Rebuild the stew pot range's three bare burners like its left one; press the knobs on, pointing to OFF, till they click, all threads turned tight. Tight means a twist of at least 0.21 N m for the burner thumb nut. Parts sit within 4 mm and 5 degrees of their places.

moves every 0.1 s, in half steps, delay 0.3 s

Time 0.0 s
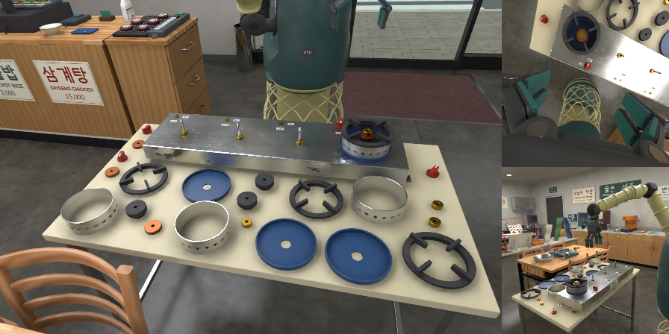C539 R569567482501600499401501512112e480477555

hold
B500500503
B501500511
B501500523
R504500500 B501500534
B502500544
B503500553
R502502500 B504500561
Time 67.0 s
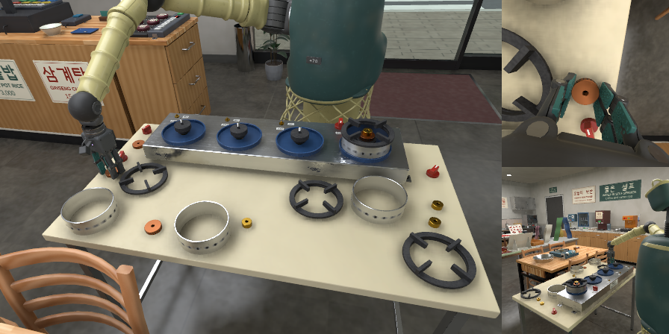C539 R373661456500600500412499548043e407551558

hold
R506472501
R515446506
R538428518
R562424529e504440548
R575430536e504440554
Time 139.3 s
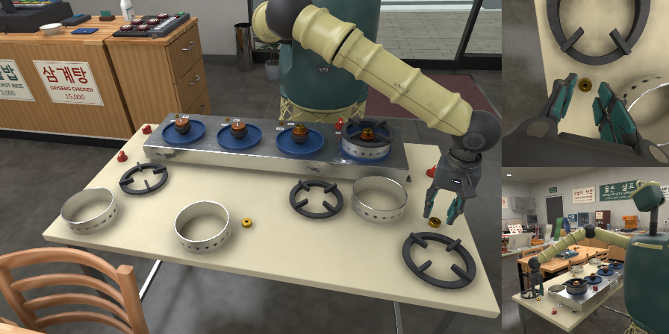C539 R609654387500600500412500548039e520550453

R500512500
hold
hold
R500498500500498500461
R500500500
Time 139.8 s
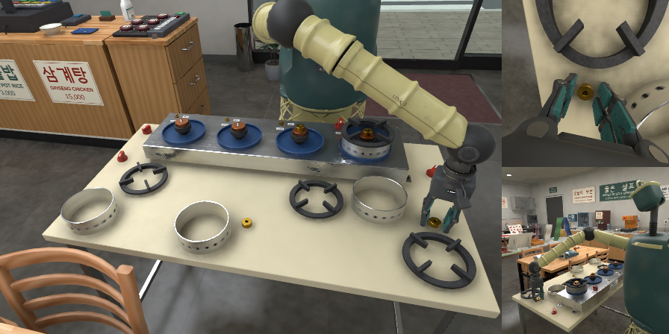C539 R609660387500600500412500548039e520554452

hold
hold
hold
hold
R496472502500496500500
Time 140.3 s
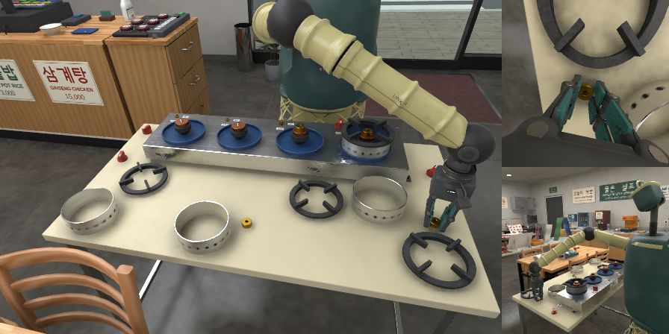C539 R609660387500600500412500547023e520554452

R491444507500488500500
R472426519500476500500e457454513
R452424534502466500500e431450516
R433434544502460500500e412448520
R422450553502456500500e402456521
R414464560502452502500e398466524
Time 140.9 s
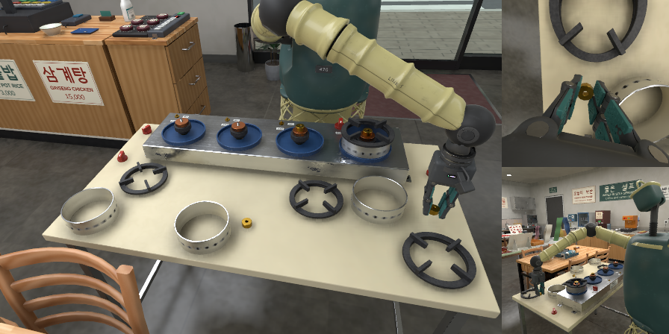C539 R604648390500600499406500535023e516547454

R410474561502452502500e397474528
R410480561504452502500e397480530
R409484563504452500500e397486532
R409486563502452500500e397490536
R409486563502452502500e400494540
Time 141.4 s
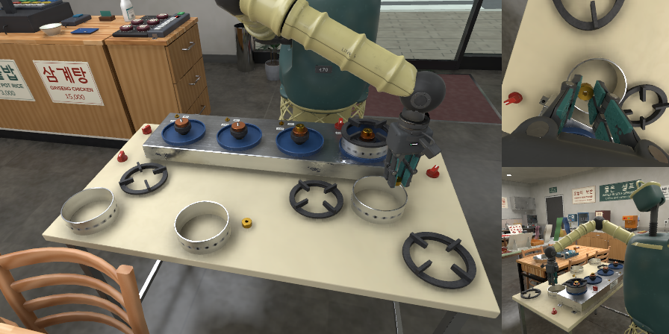C539 R582637406500600499400500492023e489535461

R411486563502450502500e402496544
R411486563502450500500e401500550
R411486563502452500500e402502554
R409486563502452502500e404504557
R410486561502452502500e405506563
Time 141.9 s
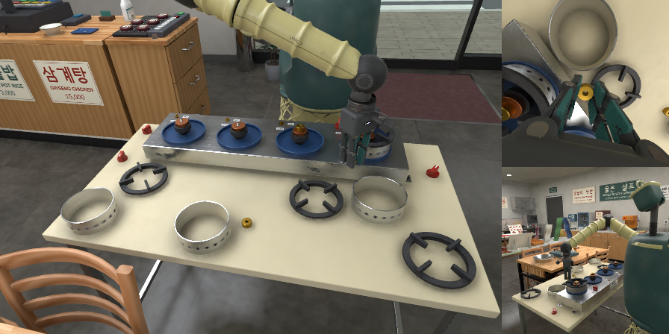C539 R558633423500600499415500448023e461532472

R411486563502452500500e407512569
R411486563502452500500e408512575
R409486563502452502500e410520577
R411486563502452502500e413522583
R410486561502450502500e418524588
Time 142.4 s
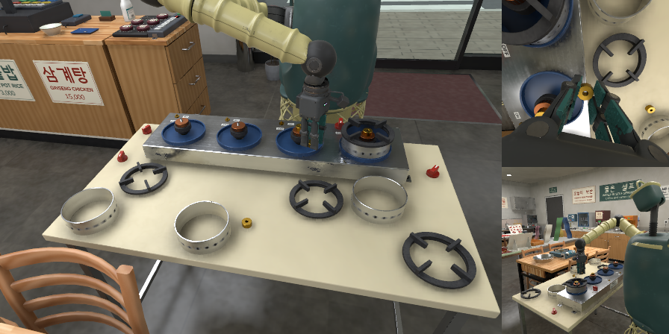C539 R533629440501600499447500415023e434534490

R410486561502450502500e420528594
R411486563502452500500e423532602
R414486560502454500500e429534603
R420488556502456502500e441534595
R433490546502464502500e453532584
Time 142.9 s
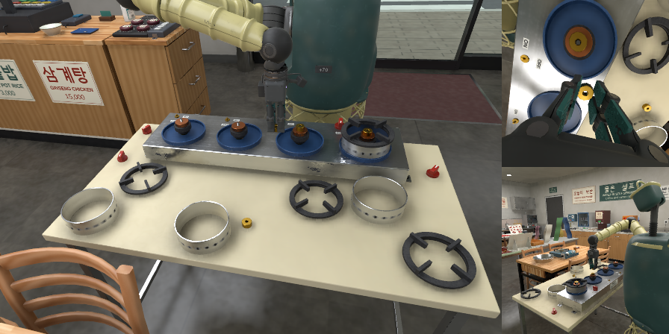C539 R508625458500600499491499400023e410540514

R448492536502472502500e464526569
R465494526502480502500e477520545
R478496517502486500500
hold
R498500502
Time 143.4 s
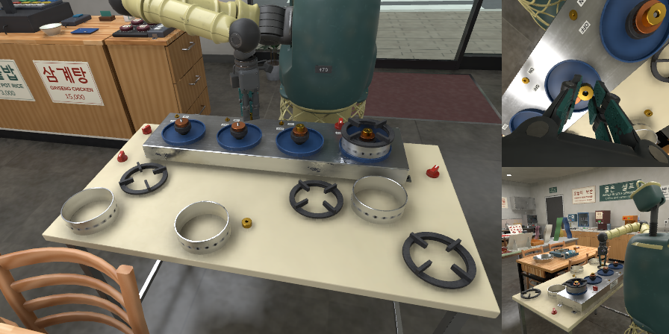C539 R490622471500600500524499403023e395549539

R500500500500500502500
hold
hold
hold
hold
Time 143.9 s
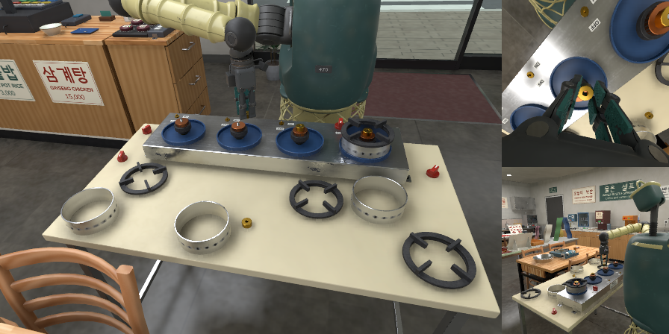C539 R488622472500600500529500404023e393551543

R480506502
R460512505
R464518504
R482524502
R496524500
R500518500
R500510500
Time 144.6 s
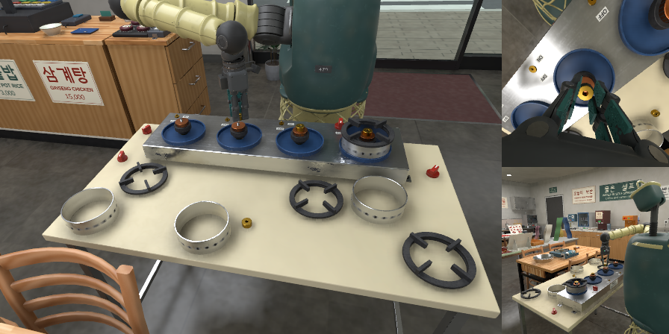C539 R481625473501600500529500404023e390555549

hold
hold
R502502500500542500500e498506500
R502502500500584500500
R502502500500598500500
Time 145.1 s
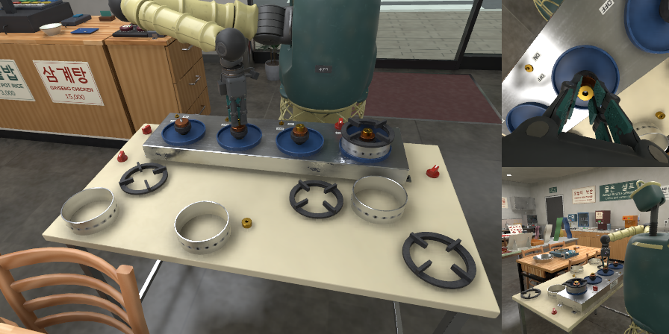C539 R481629473500600500529500404023e390556549

R502502500498600500500e502490504
R500502500498600502500
R500502500500600502500e502496498
R500502500500600502500
R500502500500600502500
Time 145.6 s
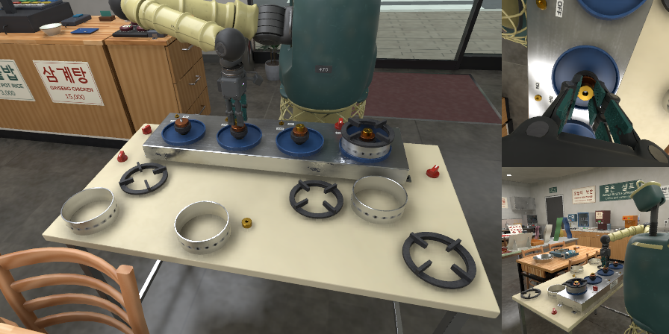C539 R481629473500600500461500408023e390555549

R500502500500600502500e502490500
R500502500500600502500
R500502500500600502500e504492498
R500502500500600502500
R500502500500600502500e504488498
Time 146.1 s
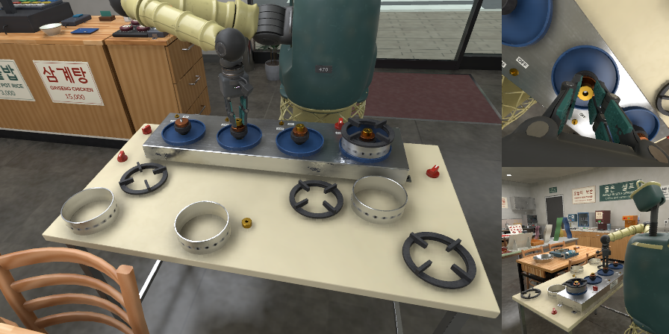C539 R481629473500600500402500479023e391552549

R500500500500598502500
R500500500500598502500e504488500
R500500500500600502500
R500500500500600502500e506488497
R500500500500600502500
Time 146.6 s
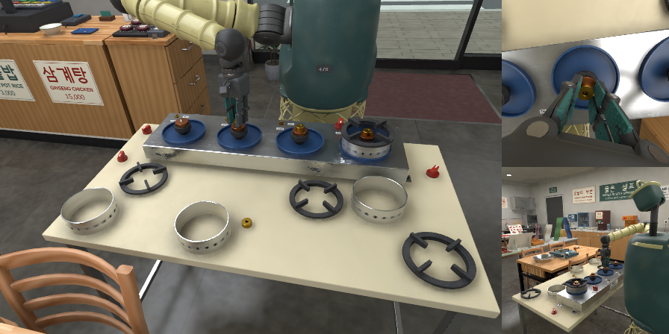C539 R481629473501600500426501567023e391549550

R500500500502598502500e504488498
R500500500502592502500
R500500500500558502500
hold
hold
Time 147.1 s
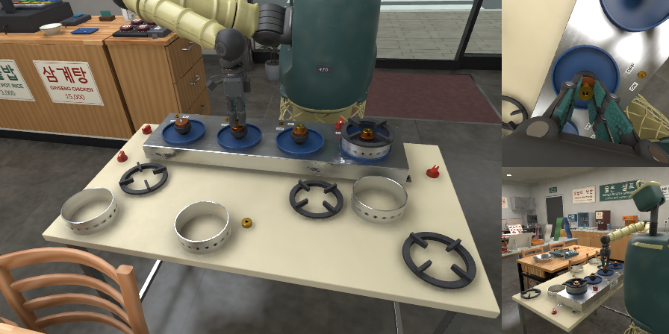C539 R481629473500600500512500599023e393546550

hold
R500500500500500500514
hold
hold
hold
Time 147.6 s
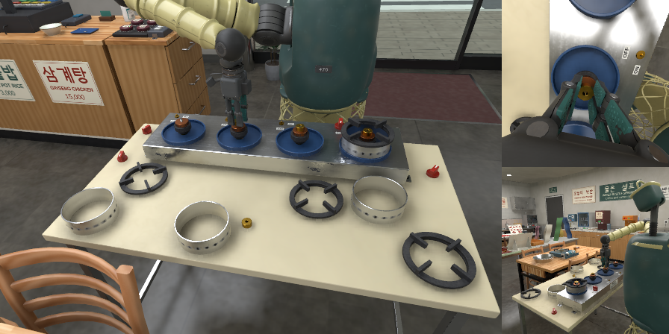C539 R481629473500600500537500593023e393545550

R502500500500476502500e499508494
R502500500500434500500
R500500500502408500500
R500498500500400500500e496512498
R502500500500398498500
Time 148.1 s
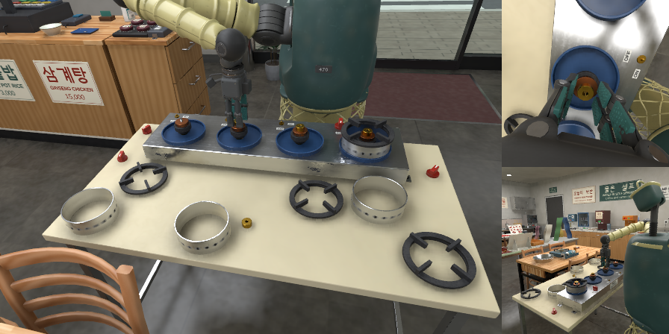C539 R481629473500600500523500597037e393546550

R502500500500398498500e496516500
R500500500500398500500
R500500500500398500500e498512498
R502498500500398500500
R502500500502398500500e496512496
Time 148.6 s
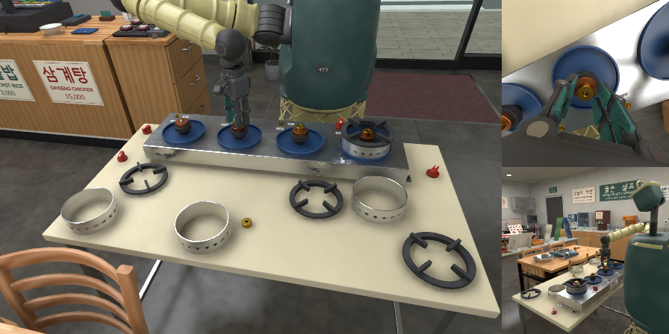C539 R481629473500600500433500574037e392549549

R502500500502398498500
R502500500500398498500
R500500502500398500500e496512500
R500500502500398500500
R502500500500398498500
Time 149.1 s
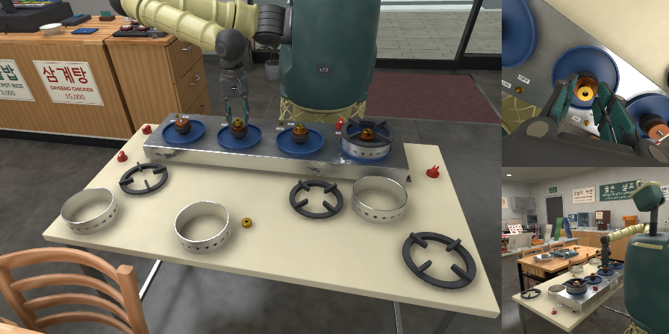C539 R481629473500600500401500486037e391552549

R502498500500400498500e500508498
R502500500500400500500
R500500500500398500500e498512498
R500500500500398500500
R500500500500398498500e500512498
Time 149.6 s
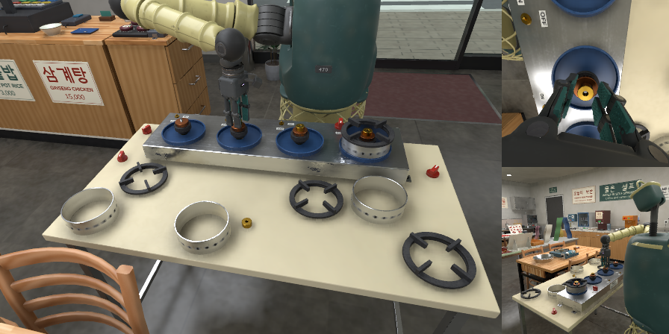C539 R481629473500600500456500410037e390554549

R502500500500398498500
R502500500500398500500e498508498
R502498500500398500500
R500500500500398500500e498510498
R500500500500400498500
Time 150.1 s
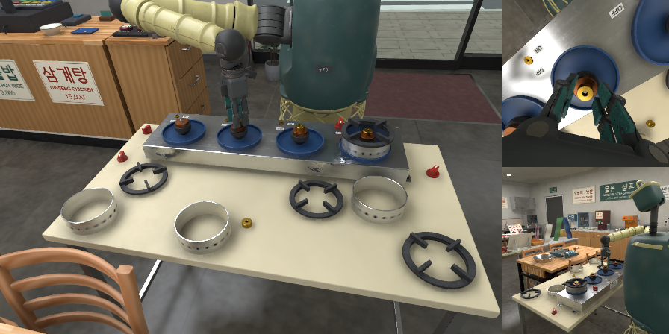C539 R481629473501600500551500414037e389557549

R502500500502400498500e498510498
R502498500500398500500
R502500500500398500500
R500500500500398498500e500510498
R500500500500408498500
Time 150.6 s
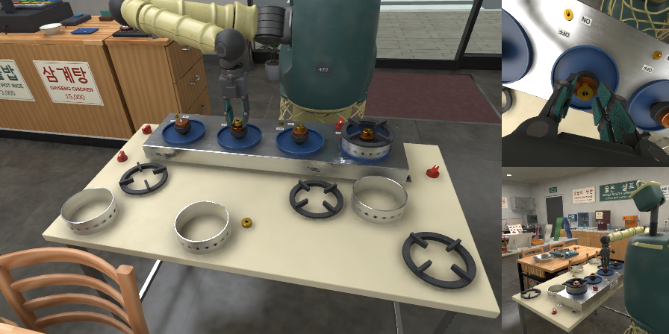C539 R481629473500600500600500494037e389559549

R500500500500446500500
hold
hold
R502500500500500500463
R500500500
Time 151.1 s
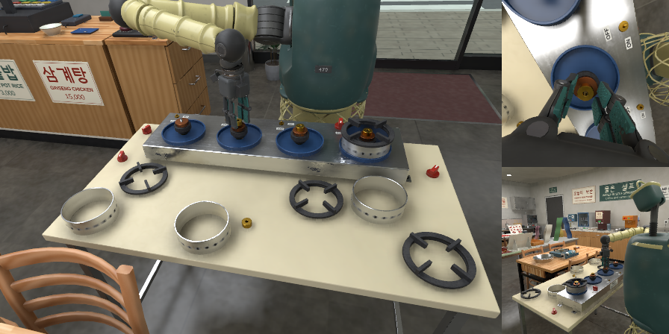C539 R481629473500600500578500562037e389561548

hold
hold
hold
hold
R502498500500544500500
R502498500500588502500e500500498
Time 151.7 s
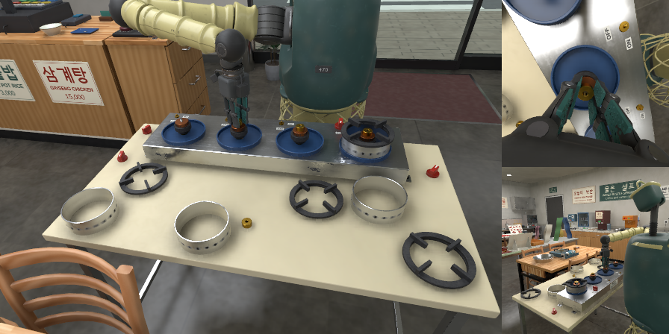C539 R481629473500600500578500562023e389561548

R502498500500600502500
R502498500500602502500
R502498500500602502500
R502498500500602502500e500492502
R502498500498602502500
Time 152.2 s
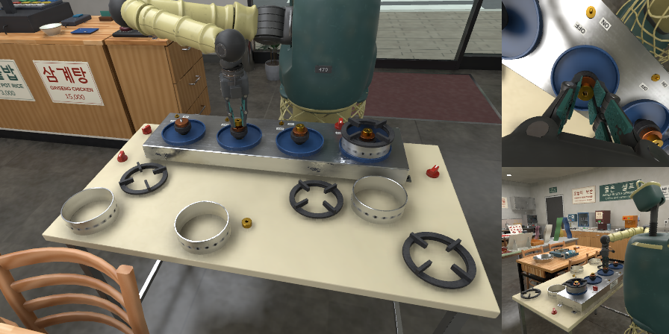C539 R481629473500600500600500505023e389560548

R502498500500602502500e500494500
R502498500500602502500
R502498500500602502500
R502498500500602502500e502494500
R502498500500602502500
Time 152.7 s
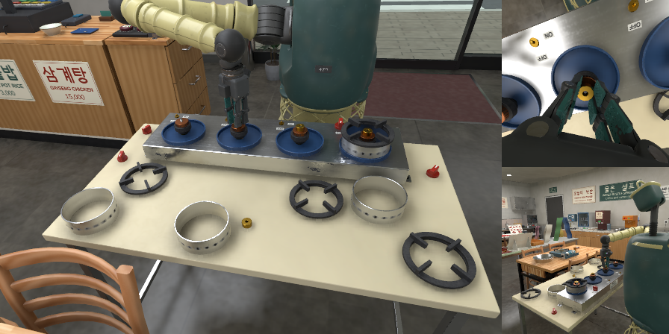C539 R481629473501600500560500420023e389558549

R502498500500602502500
R502498500500602502500e500492500
R502498500500602502500
R502498500500602500500
R502498500500602502500e502490500
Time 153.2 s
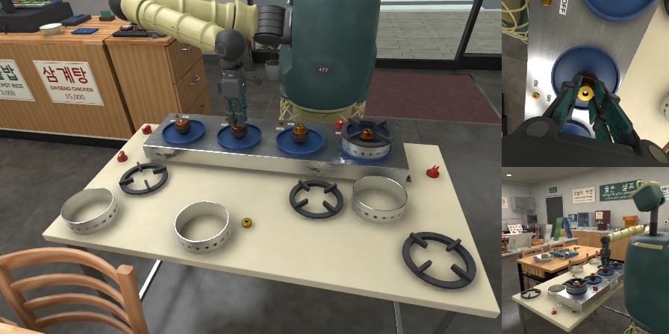C539 R481629473500600500467500406023e390555549

R500498500500602502500
R500498500500602502500e500492502
R500498500500602502500
R500498500500602502500e504488500
R500496500500600502500
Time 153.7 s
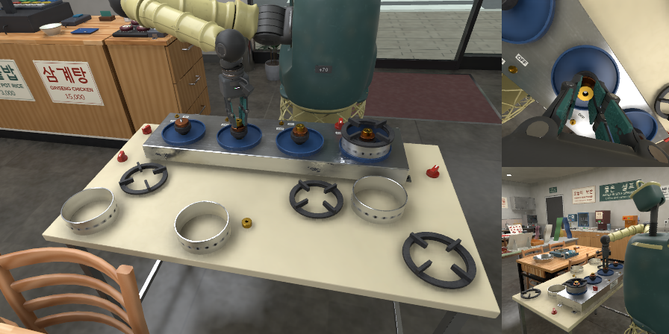C539 R481629473500600500403500475023e391553549

R500496500500602502500e504488500
R500496500500602504500
R500496500500602504500e504486498
R500496500500602502500
R500496500500602502500e502488502
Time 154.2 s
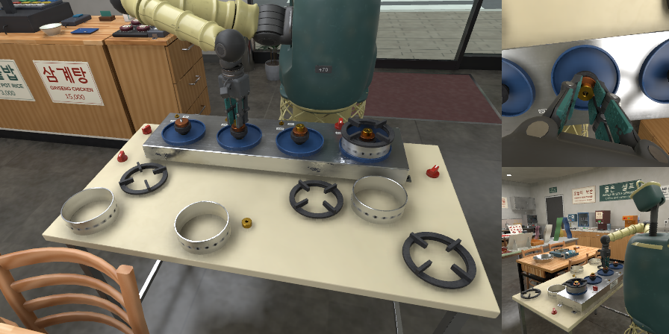C539 R481630473501600500425500566023e391550550

R500496500500602502500
R500496500500602502500e506486499
R500496500500574502500
R500496500500532502500
hold
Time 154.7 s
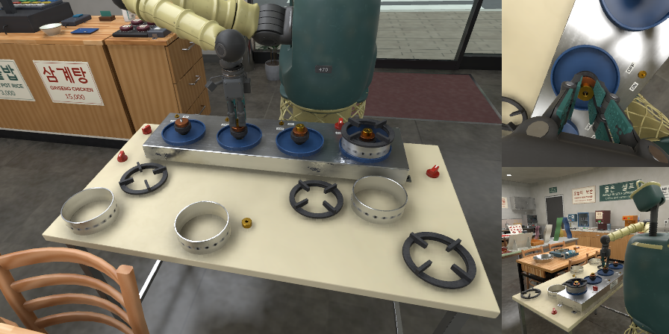C539 R481630473500600500513500599023e392547550

hold
R500496500500500500514
hold
hold
hold
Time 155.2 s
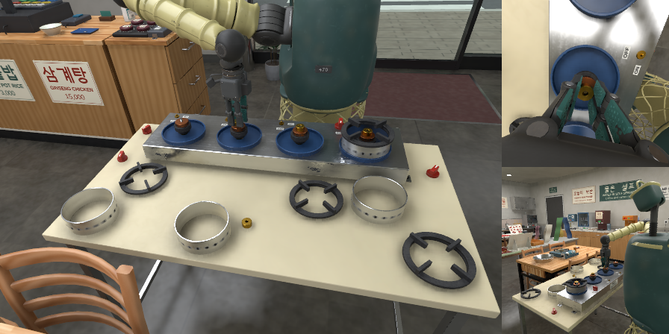C539 R481630473500600500537500593023e393546550

R502500500500490502500
R500500502500452500500
R500500502500414500500e498514498
R500500500500400500500
R502500498502398498500e496514496
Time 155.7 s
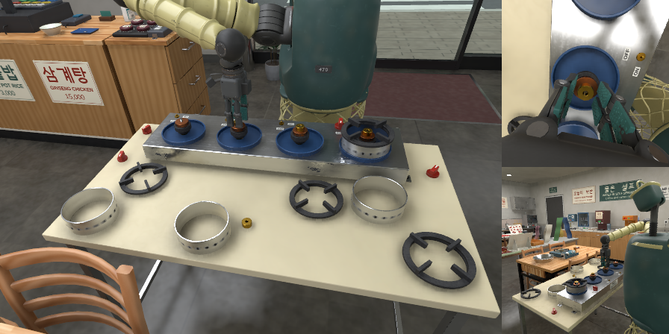C539 R481629473500600500529500596037e393545549

R502500500502398498500
R502500500500398500500e494516499
R500498500500398500500
R500500500500400498500
R502500500500400498500e496512500
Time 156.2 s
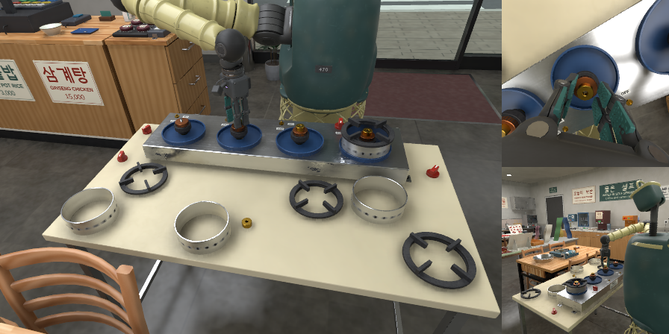C539 R481629473500600500439500579037e392548549

R502500500500398500500
R502500500500398500500e498510498
R502500500500398498500
R500500502500398498500e496514502
R500498500500398500500
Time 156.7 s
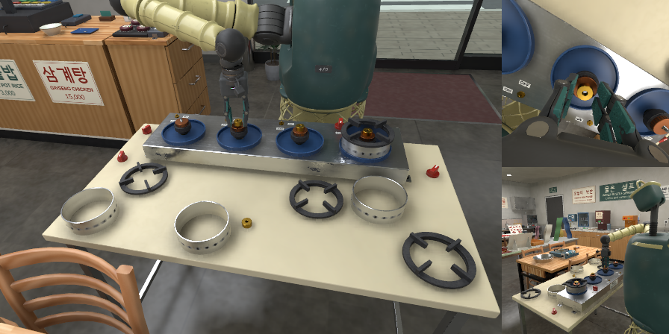C539 R481629473500600500400500494037e391552549

R502498500500398500500e498508498
R502500500500398500500
R500500500500398500500e498512498
R502500500500398498500
R502500500500398498500
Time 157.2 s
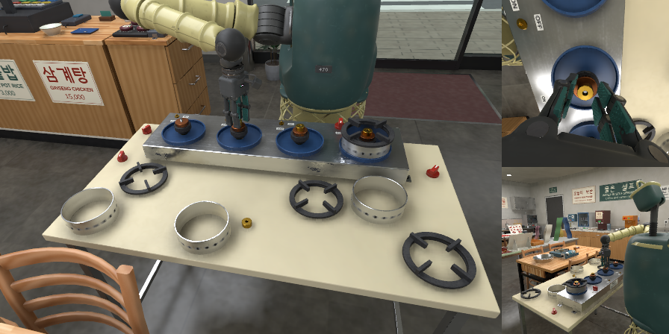C539 R481629473500600500450500414037e390554549

R500500500500398500500e498510498
R500498500500398500500
R502500500500400500500
R502500500500400500500e498510498
R502500500502398498500
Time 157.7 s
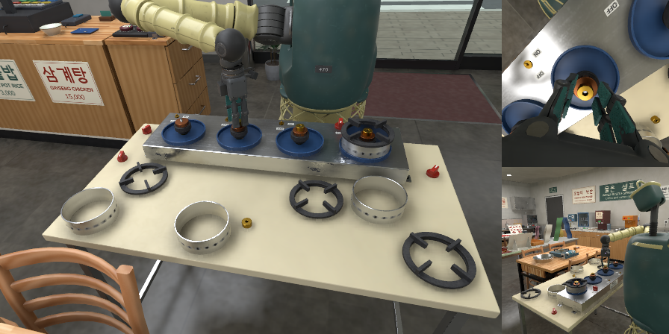C539 R481629473500600500544500410037e389557549

R500500500502398498500
R500498500500398500500e496512498
R502498502500398500500
R502500500500398498500
R502500500500400498500
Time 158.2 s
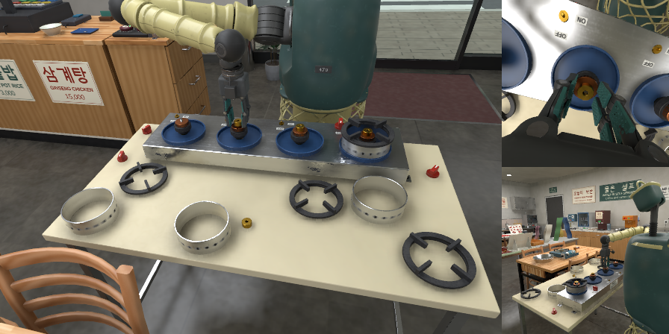C539 R481629473500600501599500486037e389559549

R500500500500430500500
R500500500500472500500
R502500500500494500500
R502498500500500500463
hold
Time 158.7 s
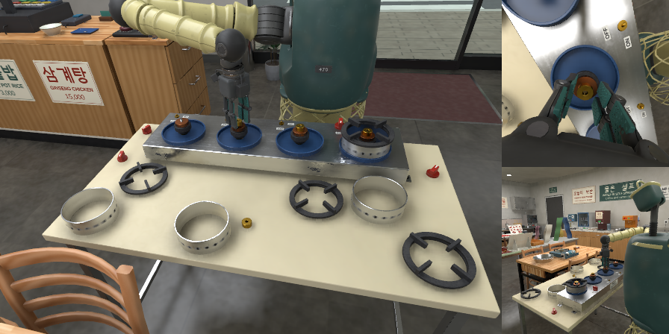C539 R481629473500600500579500562037e389560548

R500500500
hold
hold
hold
R500500502500544500500e502502500
